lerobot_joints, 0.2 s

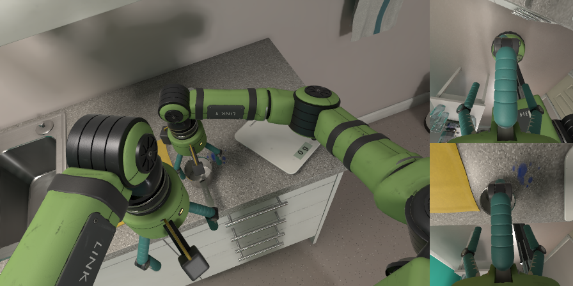R joints 67 44 -58 80 -109 103 -137, 543 -296 90, -1 0 -100, -23 -97 0, 102. L joints 127 1 -100 80 -52 88 -105, 407 -75 307, 0 0 -100, 0 -100 0, 102. Torso joints 800. Camera 223 4 748, 38 -46 -81, -88 -45 -16
{"right_j1.pos": 66.9, "right_j2.pos": 44.0, "right_j3.pos": -57.5, "right_j4.pos": 79.7, "right_j5.pos": -109.2, "right_j6.pos": 102.5, "right_j7.pos": -137.5, "right_grip.pos": 100, "left_j1.pos": 127.2, "left_j2.pos": 0.8, "left_j3.pos": -100.3, "left_j4.pos": 80.1, "left_j5.pos": -51.9, "left_j6.pos": 88.4, "left_j7.pos": -104.7, "left_grip.pos": 100, "t1.pos": 799.9}

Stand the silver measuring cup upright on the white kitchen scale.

{"right_j1.pos": 67.3, "right_j2.pos": 42.8, "right_j3.pos": -57.8, "right_j4.pos": 77.5, "right_j5.pos": -110.1, "right_j6.pos": 101.6, "right_j7.pos": -138.2, "right_grip.pos": 100, "left_j1.pos": 127.2, "left_j2.pos": 0.8, "left_j3.pos": -100.3, "left_j4.pos": 80.0, "left_j5.pos": -51.8, "left_j6.pos": 88.4, "left_j7.pos": -104.7, "left_grip.pos": 100, "t1.pos": 800.0}
